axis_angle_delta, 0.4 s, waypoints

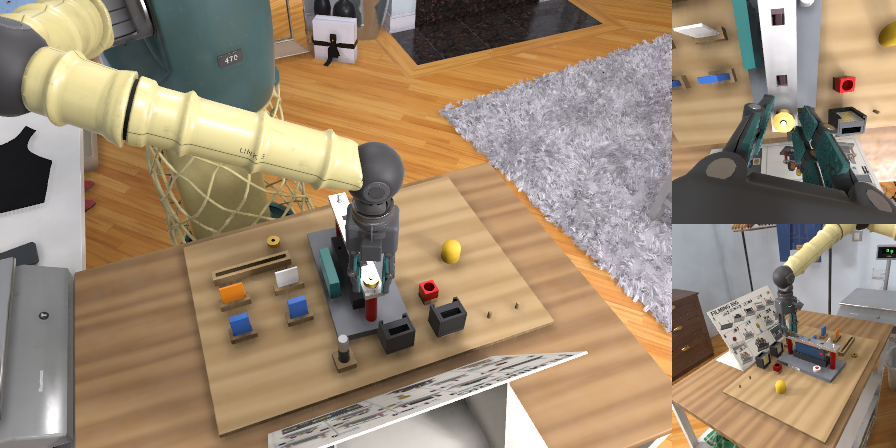R 786 -40 157, 0 -1 -100, 62 78 -1, 36. Base. Camera 1250 -379 894, -59 35 -73, 55 84 -4

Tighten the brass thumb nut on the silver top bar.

position: 0.0 0.0 0.0; rotation: 0.00 0.00 1.00 48.7
base: 0.0 0.0 0.0
